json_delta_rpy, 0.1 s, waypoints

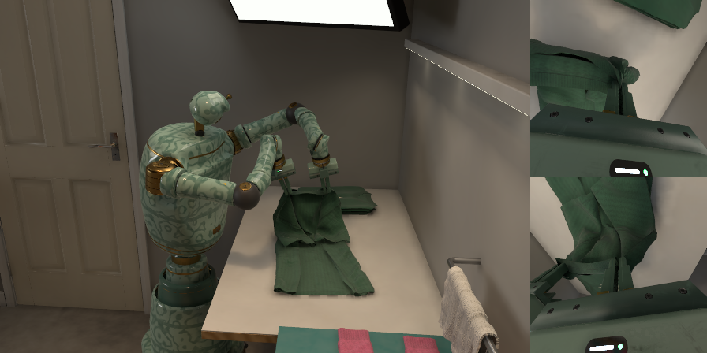R 413 124 1010, 23 27 -93, -86 -39 -32, 5. L 545 200 1009, 11 23 -97, 89 41 20, 4. Base. Camera 1119 -1563 1708, -41 85 -33, 90 43 -1

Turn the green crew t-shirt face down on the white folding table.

{"right": {"position": {"x": -11.5, "y": 22.1, "z": -36.3}, "rotation": {"roll": -0.1, "pitch": 2.4, "yaw": 0.4}, "grip": 0.06}, "left": {"position": {"x": -10.4, "y": 23.4, "z": -35.9}, "rotation": {"roll": -0.2, "pitch": 2.8, "yaw": 0.4}, "grip": 0.00}, "base": {"forward": 0.0, "left": 0.2, "turn_left": 0.0}}
